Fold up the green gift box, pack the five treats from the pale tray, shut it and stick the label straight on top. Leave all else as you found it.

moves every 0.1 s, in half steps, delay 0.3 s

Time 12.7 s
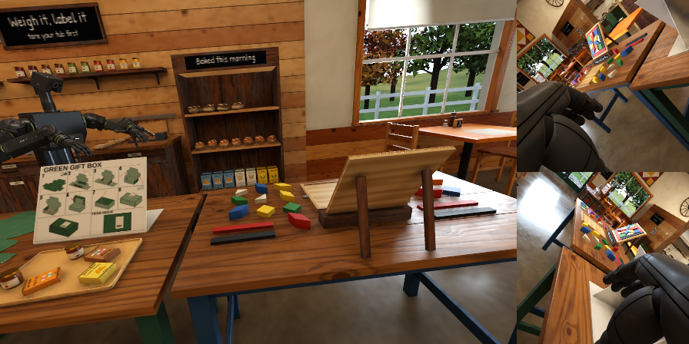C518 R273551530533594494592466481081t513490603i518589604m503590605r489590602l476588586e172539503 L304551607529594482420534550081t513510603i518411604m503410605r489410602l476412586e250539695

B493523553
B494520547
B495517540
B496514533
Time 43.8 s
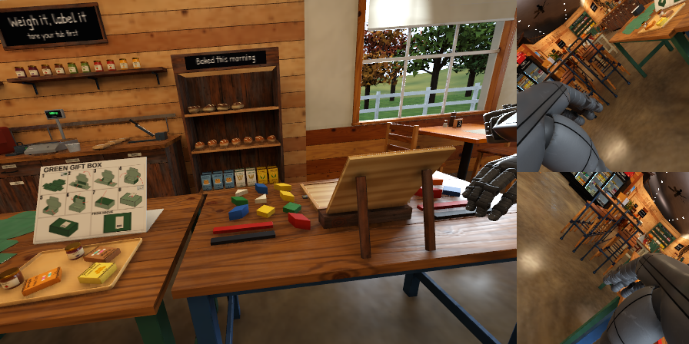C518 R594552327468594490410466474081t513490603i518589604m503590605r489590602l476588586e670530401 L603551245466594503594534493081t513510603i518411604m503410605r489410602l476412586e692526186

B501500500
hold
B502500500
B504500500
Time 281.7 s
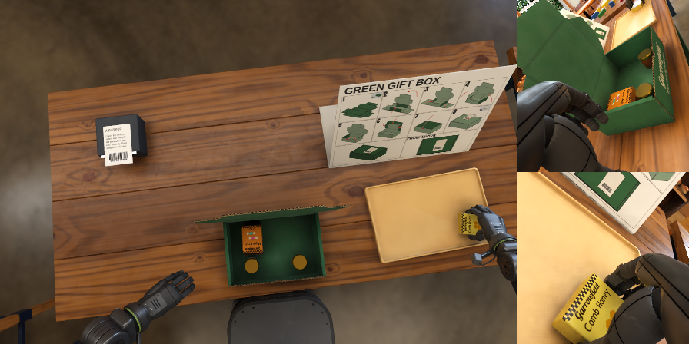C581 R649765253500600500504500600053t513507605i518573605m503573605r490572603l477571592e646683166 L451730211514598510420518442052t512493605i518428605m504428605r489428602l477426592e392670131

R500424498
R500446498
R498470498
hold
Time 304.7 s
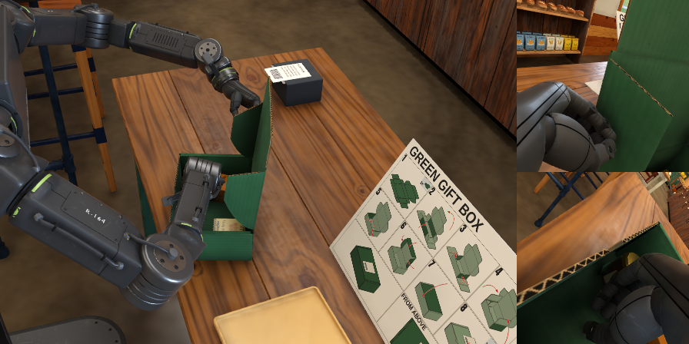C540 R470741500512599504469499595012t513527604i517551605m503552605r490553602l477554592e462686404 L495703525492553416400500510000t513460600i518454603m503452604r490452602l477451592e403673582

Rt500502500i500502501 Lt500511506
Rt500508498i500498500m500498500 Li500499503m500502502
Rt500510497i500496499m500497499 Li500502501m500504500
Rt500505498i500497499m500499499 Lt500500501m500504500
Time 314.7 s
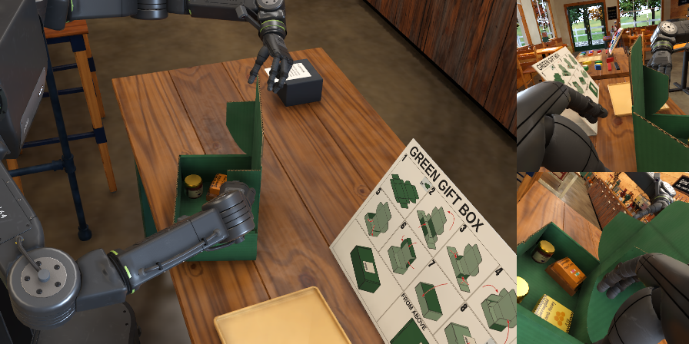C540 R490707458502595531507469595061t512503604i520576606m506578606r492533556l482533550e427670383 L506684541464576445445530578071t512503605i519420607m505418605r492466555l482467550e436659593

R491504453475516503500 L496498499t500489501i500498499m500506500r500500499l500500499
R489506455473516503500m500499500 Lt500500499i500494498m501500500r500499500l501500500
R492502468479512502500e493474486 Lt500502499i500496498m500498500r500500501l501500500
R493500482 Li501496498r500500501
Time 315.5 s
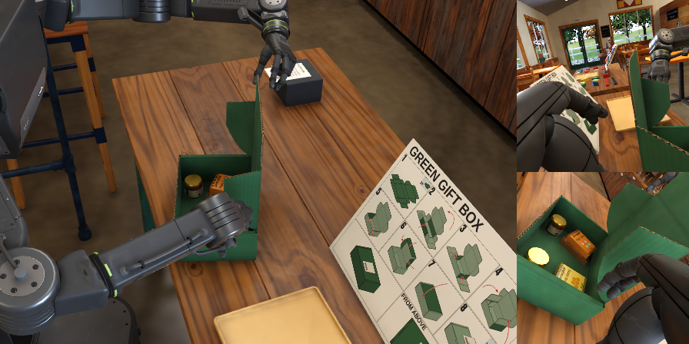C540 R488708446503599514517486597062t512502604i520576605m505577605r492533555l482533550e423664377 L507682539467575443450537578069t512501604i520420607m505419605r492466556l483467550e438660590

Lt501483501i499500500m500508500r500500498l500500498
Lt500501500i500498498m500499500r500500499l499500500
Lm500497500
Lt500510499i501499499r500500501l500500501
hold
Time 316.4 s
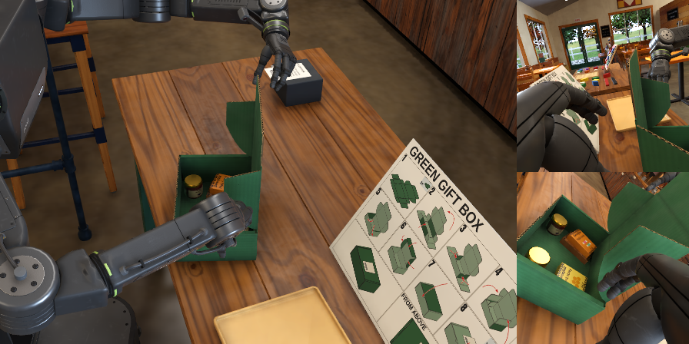C540 R488708446503599514517486598062t512502604i520576605m505577605r492533555l482533550e423664377 L507682539466575443450537578071t513502605i520419606m505419605r492466555l482467550e438660590

Lt500505499i498495499m499496500r499499521l501503511
Lt500507499i498493499m499493500r498478542l499492532
Lt500506499m498493500r498448540l495465538
Li499497499r499449522l493447523
Lr500471505
Lr500487498l499479495
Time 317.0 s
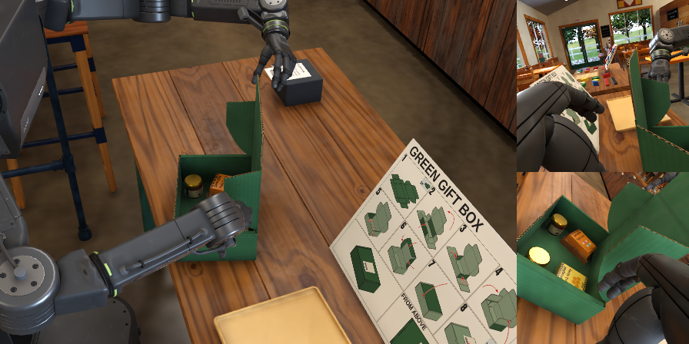C540 R488708446503599514517486598062t512502604i520576605m505577605r492533555l482533550e423664377 L507682539466575443450537578081t513508604i518412605m504414606r490457591l483466575e438660590

Ll500491495
L493506503498490508500t500496501i500505501m500504500r500501499l500499499
L486522507497474524500
R496498501 L479534514496460538500t500492501i500508501m500509500r500505500l500505502
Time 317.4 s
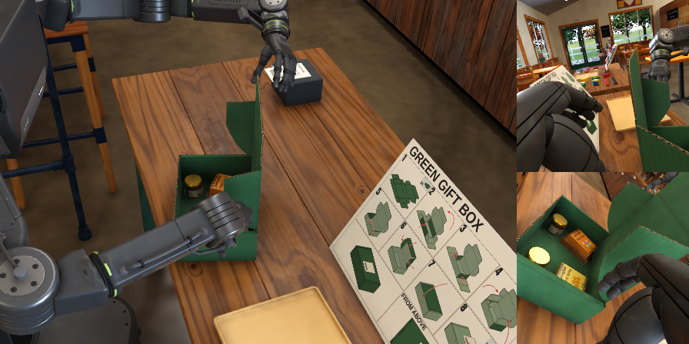C540 R488708446503599514517486598062t512502604i520576605m505577605r492533555l482533550e423664377 L507682539466575443450537578081t513510603i518411604m503411606r490413603l476416588e438660590

R496498501 L474542517495450546500i500507501m500504500r500504500
L472544517494448548500t500490500i500506500m500508500r500509500l500505502
L472544517494446548500t500496500i500505500m500504500r500510500l500503501
L473546511495448546500t500493500i500508500m500509500r500511500l500505500
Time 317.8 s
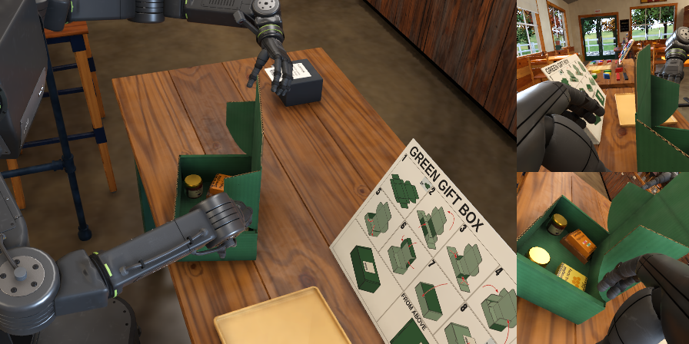C540 R488708446503599514517486597062t512502604i520576605m505577605r492533555l482533550e423664377 L505686540465569437434530569073t513503605i518418605m503418605r490416602l477421590e434662594

L475548503493452542500t500496500i500505500m500505500r500505500l500504500
L481550486495464532500t500496500i500505500m500505500r500504500l499502499
L487554463496478520500t500496500i500503500m500505500
L493546447t500495500i500503500m500502500r500499500l499496498e511514488
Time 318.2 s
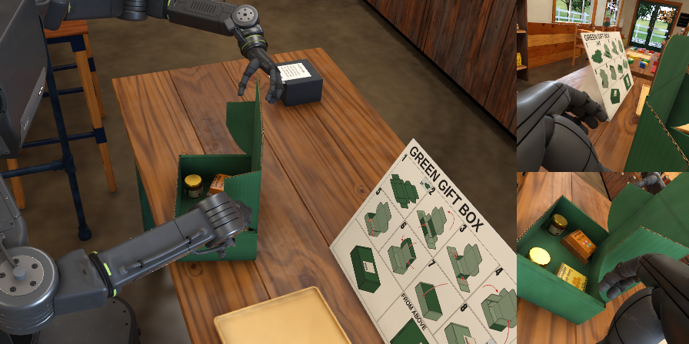C540 R488708446503599514517486598062t512502604i520576605m505577605r492533555l482533550e423664377 L501693542469558424411510544057t513496605i517427605m503426606r490428602l478429593e423665603

L494536442499496504500t500500499i500499500m500499500
L493520443t500504500i500496500m500496500r500496500l500495500
L491510447
L492504451t500502500l501499500
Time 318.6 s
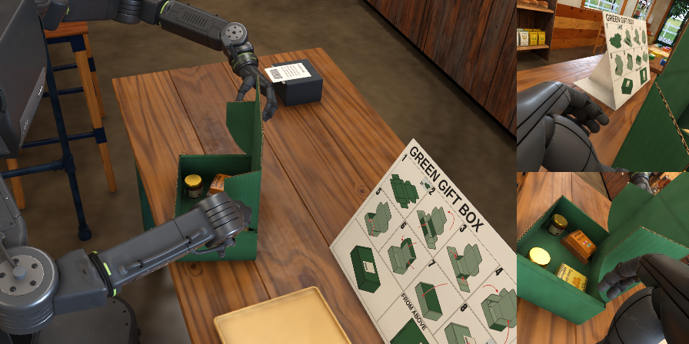C540 R488708446503599513517486598062t512502604i520576605m505577605r492533555l482533550e423664377 L499701536473553419405500532048t513490605i517431605m503430606r490430602l477428592e420667605

L492500458
L495500464t500496500i500501500m500501500r500503500l500503500
L498498471t501484499i500508500m500505499
L499496477t502474497i500513499m500507499r500505500l500505500
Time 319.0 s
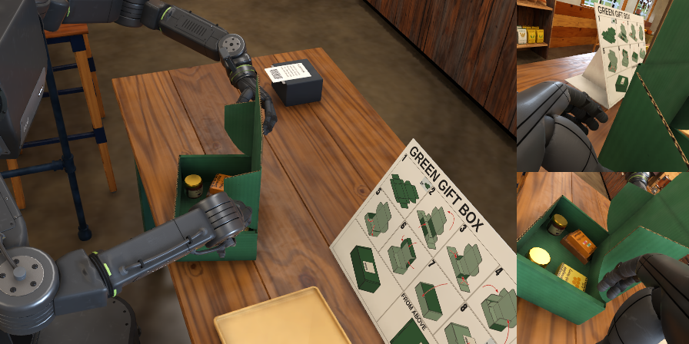C540 R488708446503599513517486598062t512502604i520576605m505577605r492533555l482533550e423664377 L499704527473553419405500531056t512495604i517427605m503427606r490426602l477425592e422668603

L500496480t503464490i500519497m500511498l500503500
L500496482t503475493i500516497m500510499r500508500l500507500
L500498482t501494499i500508499m500505500
L501498484i500510498m500506500r500509500l500509500
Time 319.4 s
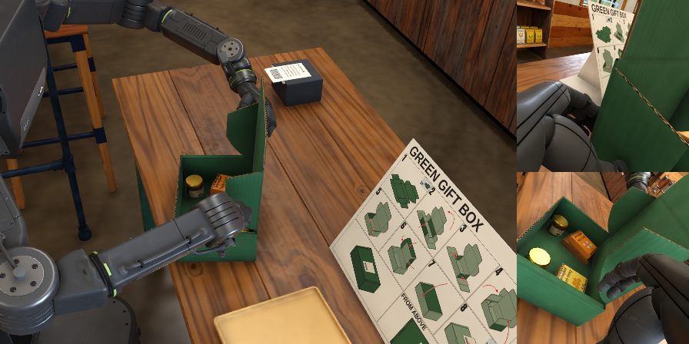C540 R488708446503599513517486598062t512502604i520576605m505577605r492533555l482533550e423664377 L498703523473553419405500532032t513479603i517435605m503432605r490431602l477430592e424668601

L501498486t500506502i500506499m500503500r500509500l500509500
L502498488t500505502i500506500m500502501r500508500l500508500
L504498489i500504500m500501501
L504500489t501499500i500502500
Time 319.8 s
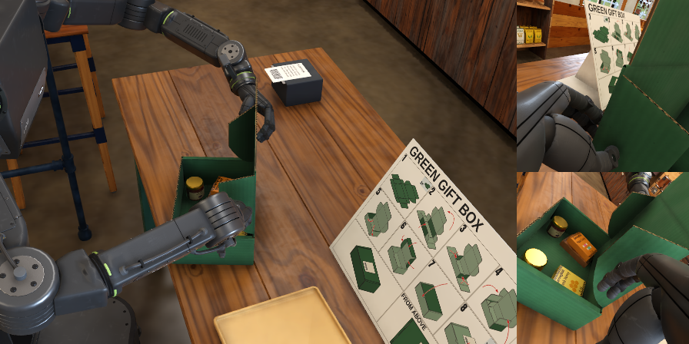C540 R488708446503599513517486598062t512502604i520576605m505577605r492533555l482533550e423664377 L499703520473553419405500532016t513470602i518442605m503442604r490440602l477439592e425668600

L504500491t501496500i500502500m500502500r500502500l500502500
L504500493t501495499r500502500l500502500
L505498495i500503499r500502500l500502500
L505498495t500495499i500504499m500502500r500502500l500502500
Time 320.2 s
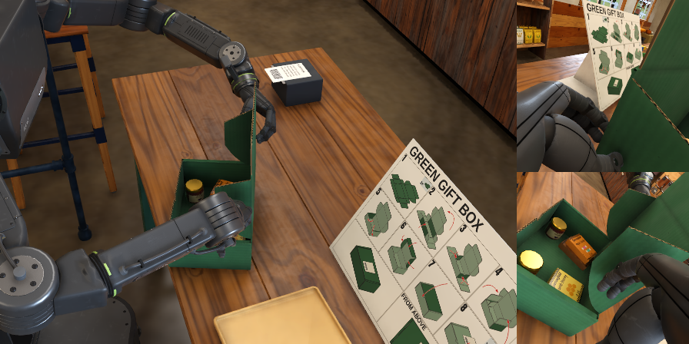C540 R488708446503599513517486598062t512502604i520576605m505577605r492533555l482533550e423664377 L500703518473553419405500532019t513475604i518444605m503443605r490446602l477445592e426668599

L505498497
L505498497t501495499
Lm500501500r500501500l500501500
L502498498
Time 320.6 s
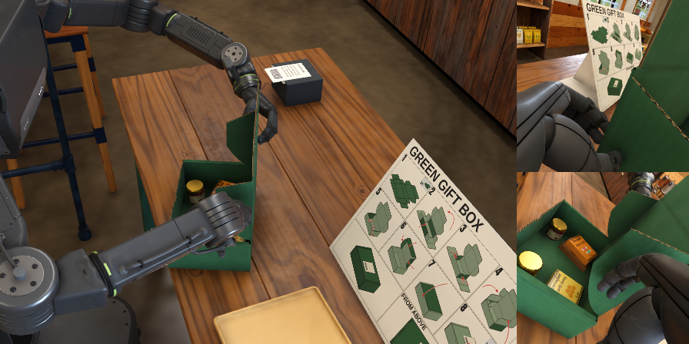C540 R488708446503599513517486598062t512502604i520576605m505577605r492533555l482533550e423664377 L501703517473553419405500532016t512474604i518445605m503445605r490449602l477447592e427669598

Lt502495499i499504500r500501500l500501500
Lm500501500
Li500504499r500501500l500501500
Lt502494499i500504499m500502500r500502500l500501500
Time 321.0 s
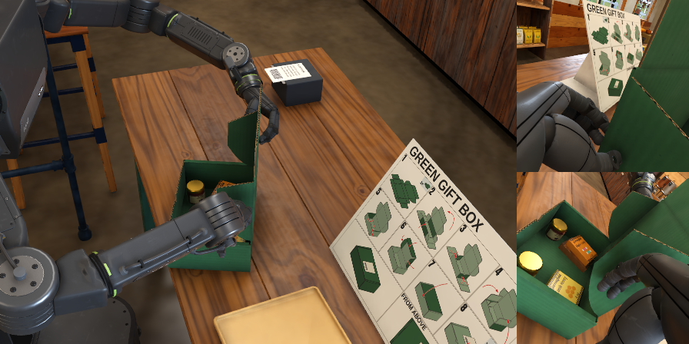C540 R488708446503599513517486598062t512502604i520576605m505577605r492533555l482533550e423664377 L502703517473553419405500532015t512473604i518446605m503447605r490450602l477448592e428669598

Li500504499l500501500
hold
Lt502494499i500505499l500501500
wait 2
R495534483523498497500 L494500501t501495499i500504499
R495570466544494493500 L489500502t500498500i500501500
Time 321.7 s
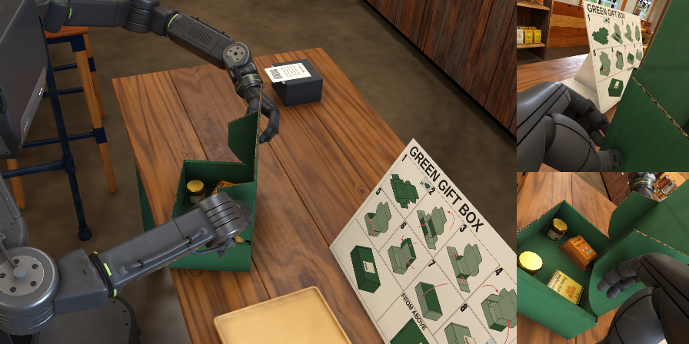C540 R488708446503599513517486598062t512502604i520576605m505577605r492533555l482533550e423664377 L502703517473553419405500532013t512473604i518447606m503448605r490452602l476450592e428669597

R496598458555494491500 L487500505t500501500i500499500m500499500l500499500
R503604466551496490500 L489498506m500499500
R508600489534498493500 L495500513500502500500t501501500m500499500r500499500l500499500
R512592511519500496500 L502500519500506500500t501500500m500501500
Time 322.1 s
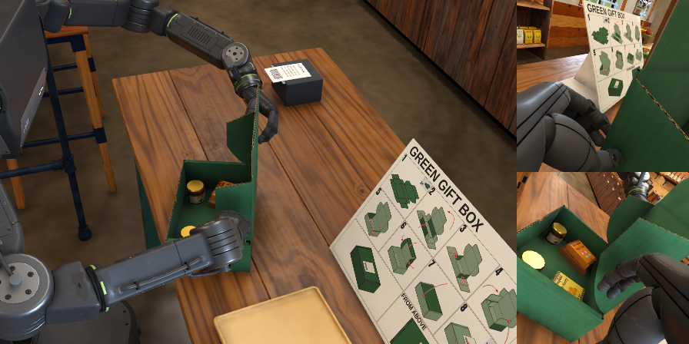C540 R488714443504596528515472595062t512502604i520576605m505577605r492533555l482533550e420667377 L501703518473553419405500532013t512473604i518446606m503448605r490452602l476451592e428669598

R510566519 L507500524500508500500t501503500i500497500m500497500r500496500l500497500
R507540514 L509500524500508500500t501504500i500498500m500498500l500496500
R503516507 L509500524500508500500t501509500i500493500m500492500r500491500l500490500
R500506502 L509500524500508500500t500503500i500499500m500498500r500493500l500494500
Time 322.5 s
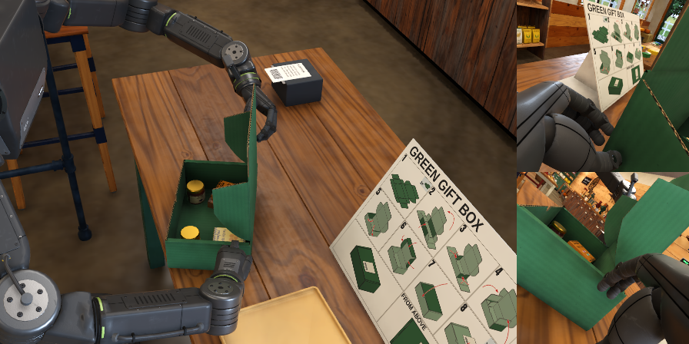C540 R489731442506588547512453587062t512502604i520576605m505577605r492533555l482533550e418680382 L501703520472553420406500533015t512474604i518445606m503447605r490451602l476449592e427669599

R499500506 L509500524500508498500t500506500i500495500m500494500r500491500l501491500
R500498510 L509502524500508500500t500509500i500491500m500490500r500489500l501489500
R500498518e509496504 L507500518500506500500t500515500i500486500m500485500r500488500l500485500
R499498522 Lr500488500l500489499
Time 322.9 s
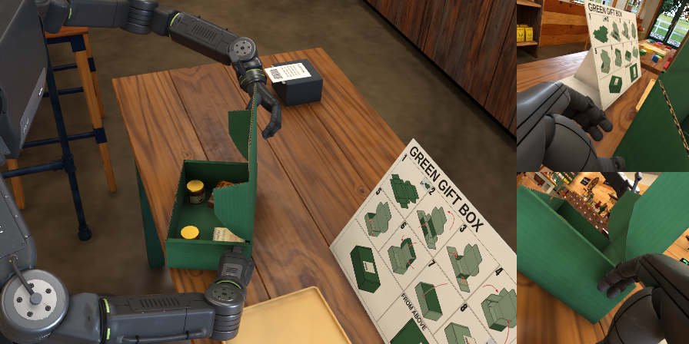C540 R490734443506588547512453587062t512502604i520576605m505577605r492533555l482533550e420683385 L503704524468553421407500538026t513480604i518441606m503442605r490443602l476441592e428670597

R499498526
R500498529
R500498531
R500498529
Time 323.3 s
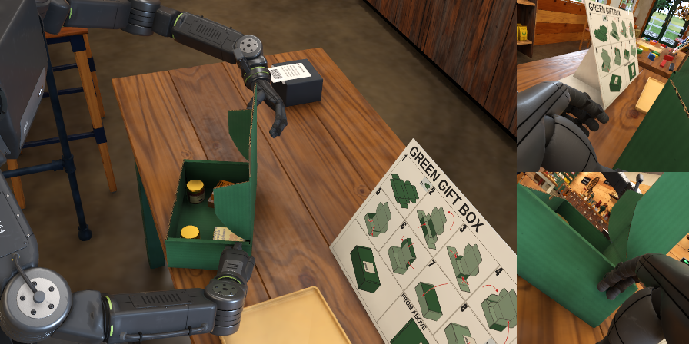C540 R491734446507588546512453587061t512502604i520576605m505576605r492533555l482533550e420682385 L504704527465553422409500541054t513494604i518427606m503427605r490428603l477425592e429670596

R498498520
hold
Rm501502499
hold
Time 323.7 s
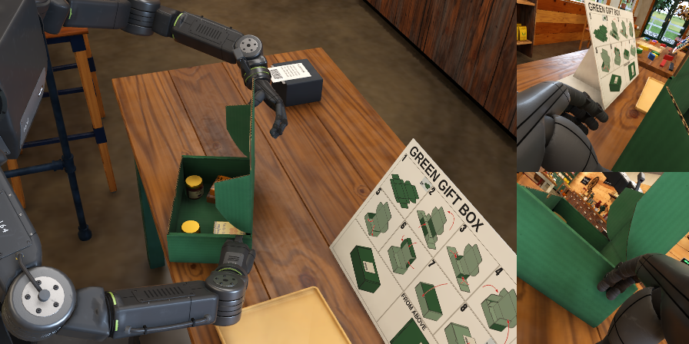C540 R491734451506588546512453587061t512502604i520576605m505575605r492533555l482533550e422683387 L504704527465553422409500541057t513495604i518427606m503426605r490426602l477427592e429670596

Rm501503500
hold
L489500502500498500500
Rm500503500 L479500502500496500500e487492516
L472500498500494500500i500499500m500499500r500499500l499496499
L471498494500494500500
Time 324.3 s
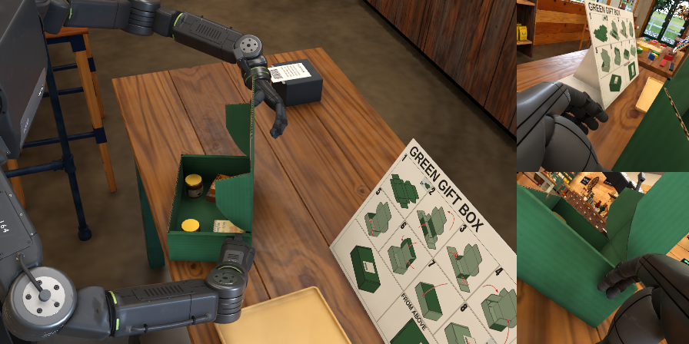C540 R491734451506588547513453587061t512502604i520576605m506576605r492533555l482533550e422683387 L504704527466553422409500541057t513495604i518427606m503426605r490426602l477427592e429670596

L476498487t500502500i500498499m500498500r500498500
L484498480m500499500l500498499
L491498476t500498500i500499500m500501500r500502500l500501500
L495498476t501492500i500502500m500502500
